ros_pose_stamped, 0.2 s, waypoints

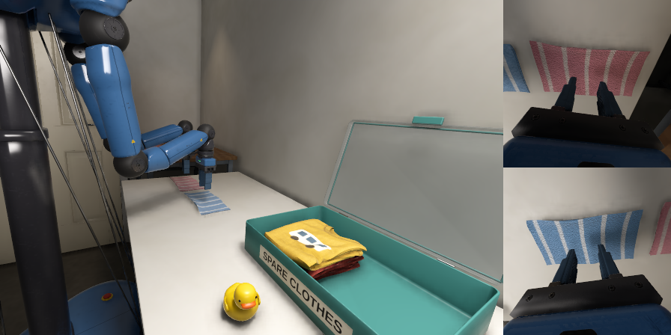R 432 -149 857, 0 0 -100, 10 100 0, 40. L 482 129 856, 1 0 -100, 30 95 0, 40. Base. Camera -80 -999 1169, 66 72 -22, 75 -66 6
right_pose: {position: {x: 0.4321, y: -0.1489, z: 0.8569}, orientation: {x: 0.050, y: 0.999, z: 0.001, w: 0.002}}
right_gripper: {position: 0.0397}
left_pose: {position: {x: 0.4817, y: 0.1294, z: 0.8560}, orientation: {x: 0.154, y: 0.988, z: 0.000, w: 0.006}}
left_gripper: {position: 0.0403}
base: {forward: 0.0000, left: 0.0000, turn_left: 0.000}

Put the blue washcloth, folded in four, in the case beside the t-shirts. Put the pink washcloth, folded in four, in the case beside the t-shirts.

right_pose: {position: {x: 0.4336, y: -0.1528, z: 0.8499}, orientation: {x: 0.083, y: 0.997, z: 0.002, w: -0.002}}
left_pose: {position: {x: 0.4835, y: 0.1286, z: 0.8488}, orientation: {x: 0.118, y: 0.993, z: 0.001, w: 0.004}}
base: {forward: 0.0000, left: 0.0002, turn_left: 0.000}
